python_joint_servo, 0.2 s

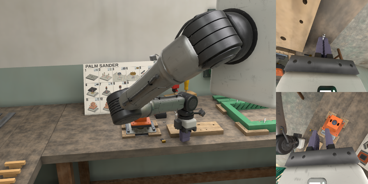R joints 81 41 -103 106 106 -34 -40, 485 -63 220, 1 71 -71, 100 -1 0, 20. L joints 52 8 -101 98 50 -82 -13, 318 -67 20, 0 -1 -100, -94 35 0, 2. Torso joints 486. Base. Camera -254 717 564, 70 -63 -32, -67 -74 -2
right.servo_j([1.414, 0.724, -1.802, 1.851, 1.854, -0.598, -0.702])
right.gripper.move(0.020)
left.servo_j([0.907, 0.134, -1.755, 1.709, 0.872, -1.426, -0.235])
left.gripper.move(0.002)
torso.move(0.486)
base.move(0.000, 0.000, 0.000)

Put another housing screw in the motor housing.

right.servo_j([1.414, 0.721, -1.802, 1.850, 1.853, -0.597, -0.700])
left.servo_j([0.940, 0.198, -1.686, 1.818, 0.906, -1.425, -0.210])
left.gripper.move(0.000)
base.move(0.000, 0.000, -0.001)
